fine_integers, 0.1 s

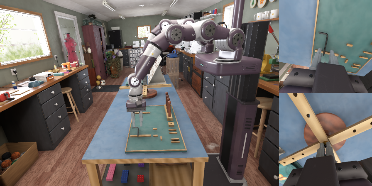R 524 -218 109, 0 -1 -100, 29 96 -1, 9. L 549 360 65, 0 10 -99, -100 -5 -1, 27. Base. Camera 466 1061 484, 8 -94 -34, -100 -6 -7
52439,-21792,10869,-4560,-31053,113,877,54871,36011,6546,-22243,21095,1080,2652,0,0,0

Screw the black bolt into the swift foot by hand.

52476,-21852,10879,-10394,-29592,112,36,55056,36259,4135,-22353,21009,961,2652,1,13,3
